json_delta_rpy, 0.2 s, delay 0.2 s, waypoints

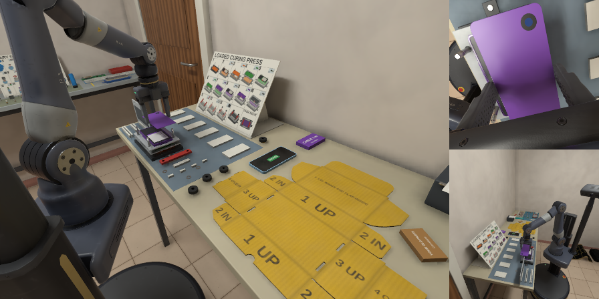R 383 -192 111, 0 0 -100, 52 -85 0, 73. Base. Camera -473 -384 445, 86 -5 -51, -10 -99 -7

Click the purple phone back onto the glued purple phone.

{"arm": {"position": {"x": -25.1, "y": 19.2, "z": -26.1}, "grip": 0.64}}
